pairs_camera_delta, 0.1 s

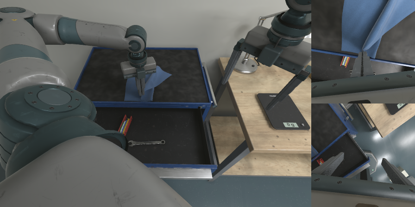R 266 -35 461, 0 61 79, 69 57 -44, 128. L -66 -53 724, 0 61 79, 95 -24 18, 3. Camera 701, 0 -61 -79

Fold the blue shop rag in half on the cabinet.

R: position x=+0 y=+0 z=+0 | L: position x=-2 y=-1 z=-2 rotation rx=-0.1 ry=+0.6 rz=+0.8 grip=+3
